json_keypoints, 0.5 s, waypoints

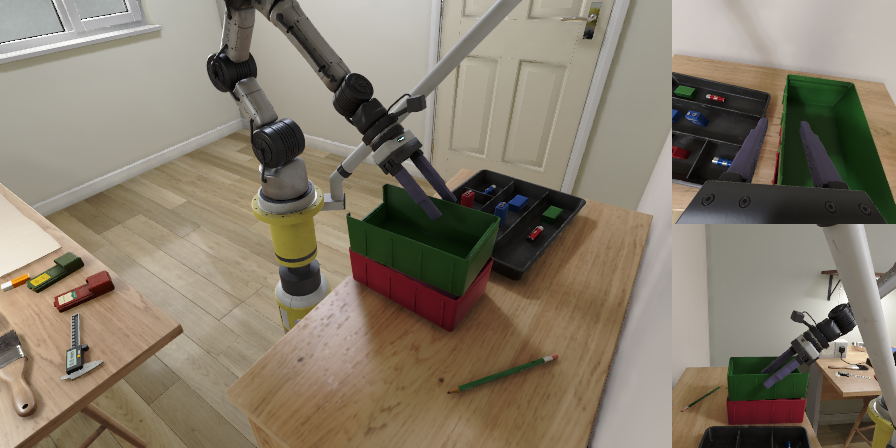R 251 311 140, 47 59 -66, 80 -60 4, 47. Camera 826 176 514, -82 -6 -57, -3 100 -7
{"arm": {"points": [193.9, 240.2, 219.2, 224.0, 330.6, 139.0, 277.4, 290.9, 141.9]}}

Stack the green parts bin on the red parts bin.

{"arm": {"points": [193.7, 240.1, 221.9, 223.8, 330.4, 141.7, 277.2, 290.6, 144.6]}}
